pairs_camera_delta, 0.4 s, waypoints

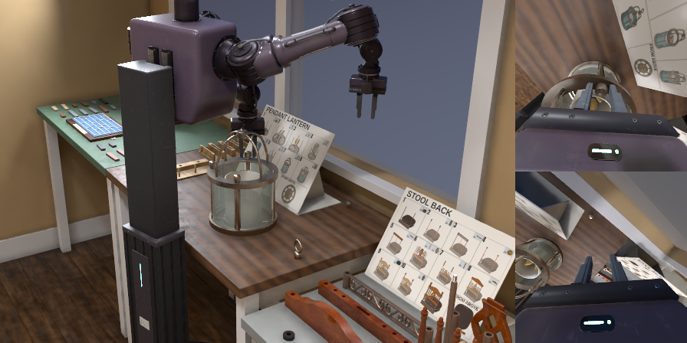R 343 -182 2077, 0 92 38, 96 10 -24, 32. L -33 -61 2213, 0 93 38, 100 -2 5, 30. Base. Camera 990, 0 -92 -38

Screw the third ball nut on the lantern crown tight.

R: position x=+0 y=+0 z=+0 | L: position x=+1 y=+0 z=+0 rotation rx=+0.1 ry=-48.9 rz=-20.0 | base forward=+0 left=+0 turn_left=+0.0
